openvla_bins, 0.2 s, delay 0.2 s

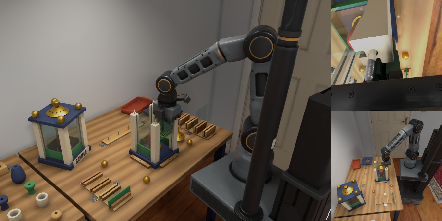R 1 65 1106, -3 88 47, 76 33 -56, 5. Base. Camera 1516, 2 -88 -48

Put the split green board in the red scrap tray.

129 110 118 128 128 128 18 128 128 128
